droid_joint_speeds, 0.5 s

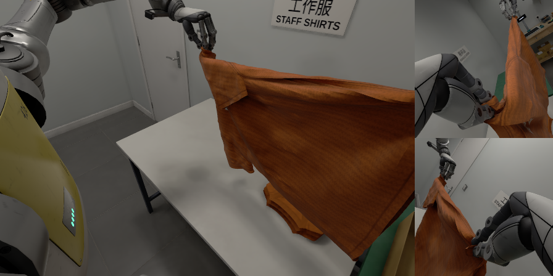R joints 130 90 -139 101 8 44 90, 600 -275 674, 19 43 -88, 36 80 47, 0, tips 17 42 135, 26 54 136, 2 52 135, -12 50 131. L joints 74 95 -60 107 150 -44 -50, 600 296 604, 20 -42 -89, -38 80 -46, 0, tips 17 -43 134, 26 -55 136, 7 -53 137, -11 -51 131. Torso joints 940. Base. Camera 226 -301 792, 41 66 -63, 84 -54 -2

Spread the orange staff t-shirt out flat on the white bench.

[-0.02, -0.01, 0.00, -0.02, 0.01, 0.01, -0.01, 1.00, 0.000, 0.000, 0.000, 0.000, 0.000, 0.000, 0.000, 0.000, 0.000, 0.000, 0.000, 0.000, 0.01, -0.01, 0.00, -0.01, -0.01, 0.00, 0.01, 1.00, 0.000, 0.000, 0.000, 0.000, 0.000, 0.000, 0.000, 0.000, 0.000, 0.000, 0.000, 0.000, 0.000, -0.197, 0.170, 0.132]
